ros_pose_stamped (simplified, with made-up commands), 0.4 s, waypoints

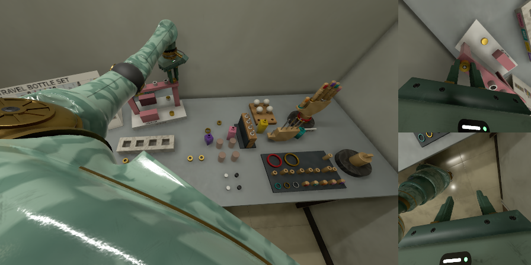R 331 -378 273, -1 0 -100, 51 -86 0, 54. L 544 515 212, 0 0 -100, -98 21 0, 23. Base. Head 35 56. Camera 94 41 665, 46 32 -83, 57 -82 0
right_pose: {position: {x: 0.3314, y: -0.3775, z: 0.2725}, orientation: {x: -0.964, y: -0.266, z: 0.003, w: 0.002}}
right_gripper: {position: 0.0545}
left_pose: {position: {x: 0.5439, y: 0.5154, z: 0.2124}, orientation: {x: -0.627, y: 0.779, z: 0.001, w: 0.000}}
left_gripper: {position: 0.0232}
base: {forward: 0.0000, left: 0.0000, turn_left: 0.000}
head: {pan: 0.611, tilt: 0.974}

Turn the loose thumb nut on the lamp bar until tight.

right_pose: {position: {x: 0.3319, y: -0.3782, z: 0.2724}, orientation: {x: -0.963, y: -0.268, z: 0.006, w: 0.000}}
left_pose: {position: {x: 0.5438, y: 0.5155, z: 0.2141}, orientation: {x: -0.615, y: 0.788, z: 0.002, w: 0.000}}
left_gripper: {position: 0.0352}
base: {forward: 0.0000, left: 0.0000, turn_left: -0.001}
head: {pan: 0.610, tilt: 0.974}
